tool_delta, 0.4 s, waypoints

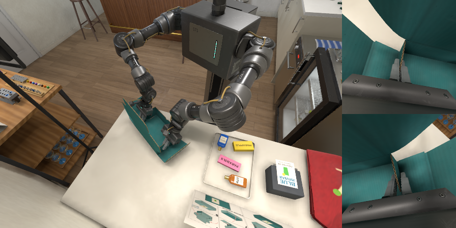R -253 815 566, -35 90 -27, -62 0 79, 12. L -105 809 375, -49 78 -38, -61 0 79, 2. Base. Camera 852, -7 80 59, 100 8 0

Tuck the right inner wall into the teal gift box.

R516508428503500501500 L488500511500501500498 B500500500
